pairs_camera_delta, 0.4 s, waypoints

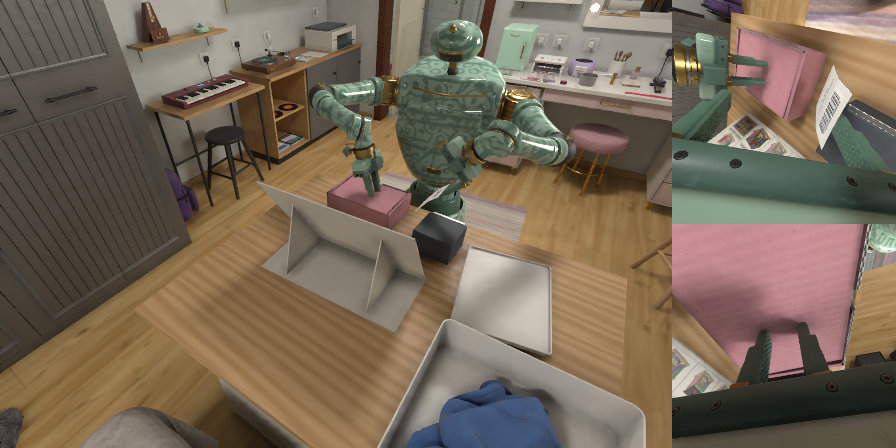R 125 -109 1152, 27 85 46, 57 -52 63, 30. L 280 -141 1016, -56 31 77, 60 79 12, 110. Base. Camera 727, -2 -78 -62

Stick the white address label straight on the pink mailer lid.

R: position x=+0 y=+3 z=+4 rotation rx=-0.1 ry=+0.1 rz=-0.1 grip=+1 | L: position x=-1 y=-1 z=+1 rotation rx=-0.1 ry=+0.1 rz=+0.0 | base forward=+0 left=+0 turn_left=+0.0
